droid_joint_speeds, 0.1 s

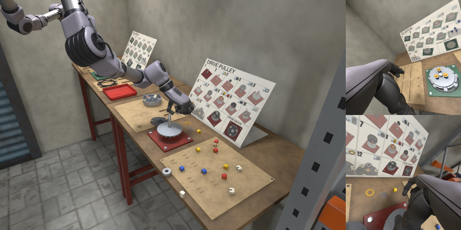R joints -28 30 87 -11 -58 98, 232 -562 92, -2 1 -100, 23 -97 -2, 31, tips 15 12 114, 23 72 110, 5 44 74, -11 40 66, -27 37 60. L joints 21 21 80 22 -65 -4, 593 425 260, 0 0 -100, -100 0 0, 96, tips 15 12 123, 26 -105 124, 5 -106 125, -16 -106 122, -40 -102 103. Torso joints 742. Base. Camera -552 -935 594, 77 40 -50, 46 -89 0

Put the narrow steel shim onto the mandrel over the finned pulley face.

[0.35, -0.07, -0.50, -0.05, 0.34, -0.26, 0.78, 0.000, 0.034, 0.003, 0.000, 0.000, 0.000, 0.000, 0.000, 0.000, 0.000, 0.000, 0.000, 0.000, 0.000, 0.000, 0.00, 0.00, 0.00, 0.00, 0.00, 0.00, 0.00, 0.000, 0.000, 0.000, 0.000, 0.000, 0.000, 0.000, 0.000, 0.000, 0.000, 0.000, 0.000, 0.000, 0.000, 0.000, 0.000, 0.000, 0.000, 0.00]
